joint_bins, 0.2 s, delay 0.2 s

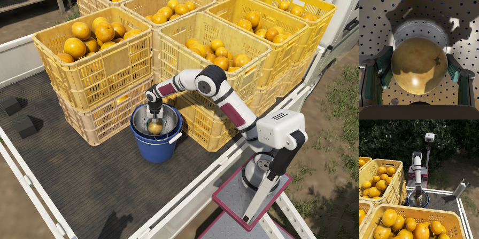R joints -11 49 0 85 0 45 55, 864 119 210, 1 1 -100, -69 -73 -1, 82. Torso joints 402. Camera 137 718 1308, 45 -49 -74, -70 -71 5

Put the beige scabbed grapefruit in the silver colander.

128 128 128 128 128 128 128 217 128
